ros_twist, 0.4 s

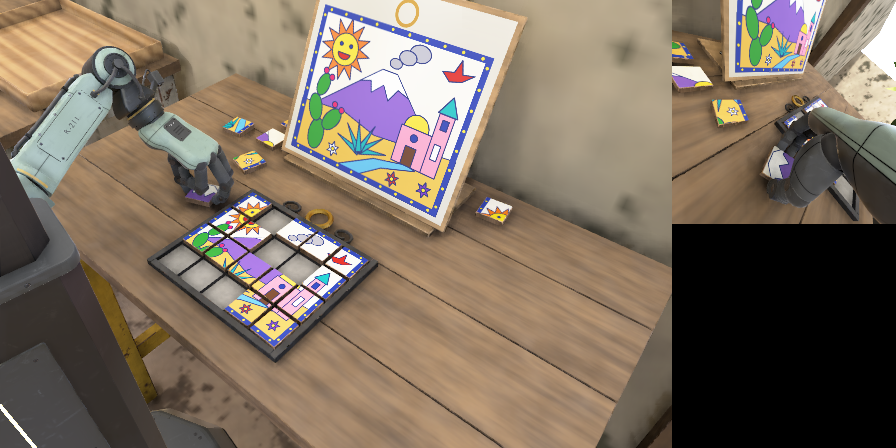R 159 -405 22, 0 0 -100, -86 -51 0, 48, tips 20 22 148, 31 88 150, 9 89 149, -13 48 75. Base. Camera -623 -89 674, 57 -47 -68, -64 -77 0

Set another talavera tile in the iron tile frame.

twist: {linear: {x: -0.065, y: -0.004, z: 0.078}, angular: {x: 0.00, y: 0.00, z: -0.12}}
gripper: {position: 0.032}
thumb: {thumb_x: 0.000, thumb_y: 0.000, thumb_z: 0.000}
index: {index_x: 0.000, index_y: 0.000, index_z: 0.000}
middle: {middle_x: 0.000, middle_y: -0.004, middle_z: -0.001}
ring: {ring_x: 0.000, ring_y: 0.003, ring_z: -0.012}
cmd_vel: {linear: {x: 0.000, y: 0.000}, angular: {z: 0.000}}
